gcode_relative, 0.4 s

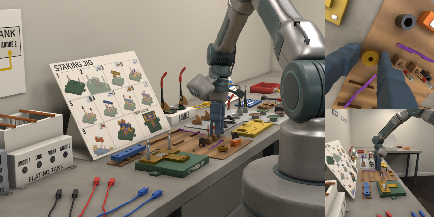R 615 -212 18, -9 14 -99, -60 78 16, 35. Base. Camera -689 866 454, 81 -55 -21, -56 -83 -1

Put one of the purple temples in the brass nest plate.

G91 G1 X0.9 Y-1.3 Z0.1 A0.0 B0.1 C0.0 S34.8
